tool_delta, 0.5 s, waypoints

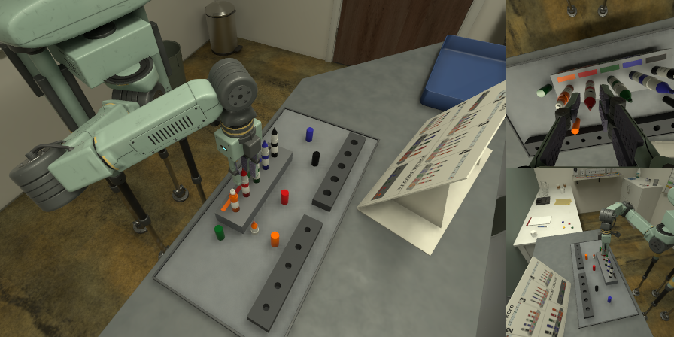R -52 571 442, 0 100 0, 69 0 72, 29. Base. Camera 707, -4 78 62, 100 5 0

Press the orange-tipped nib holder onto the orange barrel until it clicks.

R484489455499500500500 B500500500
